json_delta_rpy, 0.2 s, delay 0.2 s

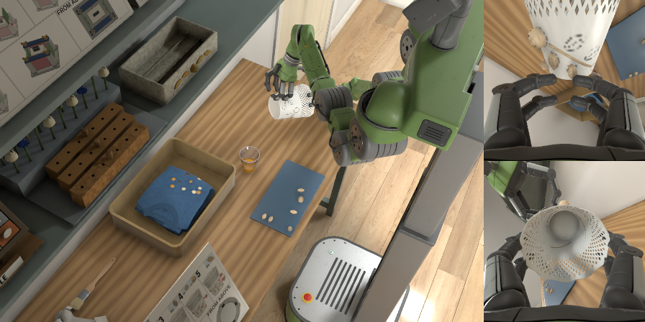R 437 -247 161, 57 81 14, 62 -32 -71, 112, tips 18 -64 147, 18 64 147, -18 64 147, -18 -62 147. L 516 -156 232, 21 27 -94, -78 62 0, 21, tips 18 18 130, 18 -18 131, -18 -18 131, -18 18 131. Base. Camera -22 1138 1606, 28 -55 -78, -87 -49 3

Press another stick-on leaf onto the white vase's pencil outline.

{"right": {"grip": 0.77}, "left": {"position": {"x": -1.3, "y": 0.2, "z": 4.6}, "grip": 0.17, "thumb": {"thumb_x": 1.0, "thumb_y": 0.0, "thumb_z": 0.6}}}
